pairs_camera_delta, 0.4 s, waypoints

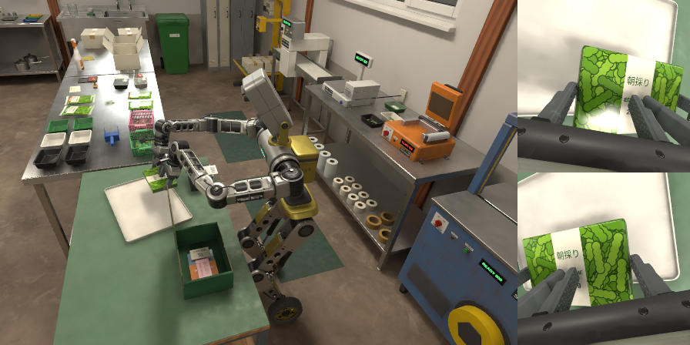R -489 -15 1552, -21 95 21, -58 -30 76, 73. L -434 40 1481, -49 70 52, -41 -71 57, 73. Base. Camera 1880, 5 -81 -58

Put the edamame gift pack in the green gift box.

R: position x=+75 y=+9 z=-36 rotation rx=-0.9 ry=+6.5 rz=+3.7 grip=-1 | L: position x=+59 y=+10 z=-38 rotation rx=+0.0 ry=+7.1 rz=+5.3 grip=-1 | base forward=+0 left=+0 turn_left=+0.0
